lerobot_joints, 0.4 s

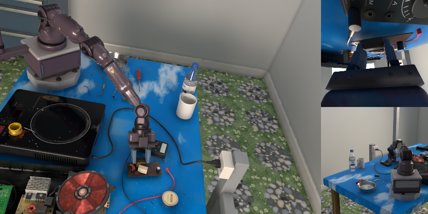R joints -1 84 11 36 -50 39 -113, 661 -8 764, 48 -31 -82, 54 84 0, 40. Camera 1134 -547 1644, -48 59 -65, 67 73 17
{"j1.pos": -1.5, "j2.pos": 84.5, "j3.pos": 11.0, "j4.pos": 35.7, "j5.pos": -50.0, "j6.pos": 39.2, "j7.pos": -113.3, "grip.pos": 42}

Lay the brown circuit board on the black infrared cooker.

{"j1.pos": -1.8, "j2.pos": 70.8, "j3.pos": 10.4, "j4.pos": 50.0, "j5.pos": -49.6, "j6.pos": 39.9, "j7.pos": -110.7, "grip.pos": 36}
